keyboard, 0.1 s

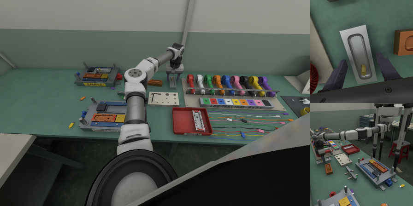R 131 550 645, 1 100 0, -100 1 3, 60. Base. Head -22 52. Camera 585, 0 79 62, 100 0 0

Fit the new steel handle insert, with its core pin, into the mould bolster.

-
